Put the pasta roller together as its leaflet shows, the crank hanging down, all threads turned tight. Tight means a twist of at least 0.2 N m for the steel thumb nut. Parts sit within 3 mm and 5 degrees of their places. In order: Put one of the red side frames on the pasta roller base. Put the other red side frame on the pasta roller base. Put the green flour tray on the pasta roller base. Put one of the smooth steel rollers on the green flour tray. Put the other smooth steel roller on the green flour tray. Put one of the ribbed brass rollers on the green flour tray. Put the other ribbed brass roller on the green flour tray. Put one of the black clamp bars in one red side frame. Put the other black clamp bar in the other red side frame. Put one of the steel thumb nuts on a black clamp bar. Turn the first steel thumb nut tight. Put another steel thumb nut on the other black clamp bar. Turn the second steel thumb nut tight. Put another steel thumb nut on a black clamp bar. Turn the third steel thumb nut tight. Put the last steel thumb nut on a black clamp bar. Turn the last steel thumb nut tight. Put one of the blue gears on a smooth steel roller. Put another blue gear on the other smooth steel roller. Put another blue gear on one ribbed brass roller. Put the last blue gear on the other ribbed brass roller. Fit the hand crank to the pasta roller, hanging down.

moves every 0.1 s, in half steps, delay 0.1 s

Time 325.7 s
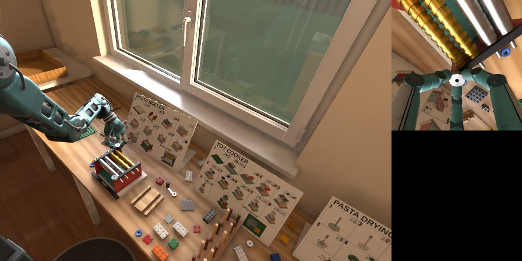C541 R421698442500600500415500553018t500482651i516509652m485508651e404621389

R500498500500616502500
R502498500500616500500
R502498500500616500500
R502498500500616502500i474486483m524487484
R502498500500614502500i474486483m524488484
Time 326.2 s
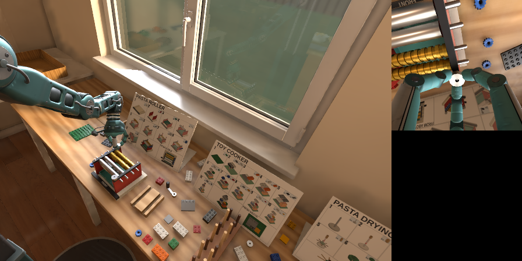C541 R421698442501600500507500600018t500482651i516509652m485508651e413611401

R502498500500598500500i474486483m524488484
R502498502500574500500i474486483m524488484
R502498502502562500500i474486483m525488484
R502498502502560500500i474486483m525488484
R502498500502560500500i474486483m525488484
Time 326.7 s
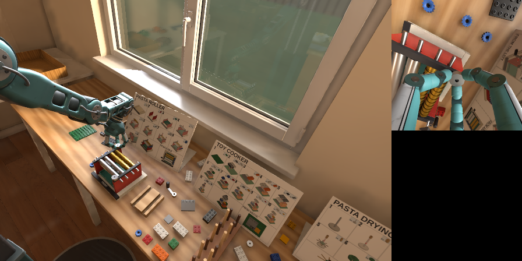C541 R421698441500600500571500570018t500482652i515509652m485508652e417614396

R502498500500560500500i474486483m525488484
R502498500500560500500i475487483m526488483
R500498498500560500500i476487484m526487484
R500498498502560500500i476488484m526487483
R500498498502560500500i476488484m527487483
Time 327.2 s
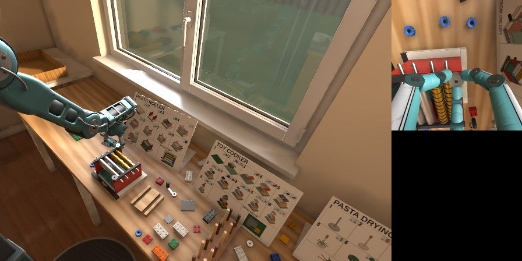C541 R421698442500600500599500517018t500483651i514508651m484509652e417622384

R501498496500560500500i476488485m527487483
R501498496500560500500i476489485m527487483
R499498496500548500500i476489485m527487483
R497498497500532500500t500521489i477489485m526488483
R498500500500524500500i477489485m525488484
